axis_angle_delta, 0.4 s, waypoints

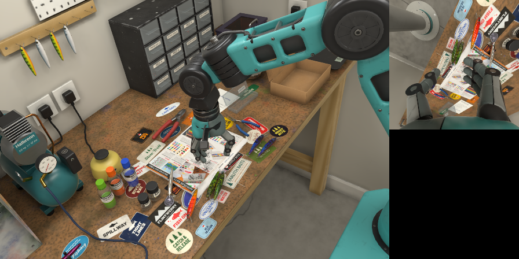R 465 138 155, -1 -1 -100, 81 58 -1, 42, tips 0 -33 122, 19 24 123, 0 24 123, -19 24 123. Camera 67 565 744, 55 -52 -65, -76 -63 -14

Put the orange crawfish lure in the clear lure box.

position: 2.2 6.7 -6.8; rotation: 0.01 -0.03 -1.00 9.2; gripper: 3.0; thumb: 0.0 0.7 0.0; index: 0.0 -0.2 0.0; middle: 0.0 -0.2 0.0; ring: 0.0 -0.2 0.0
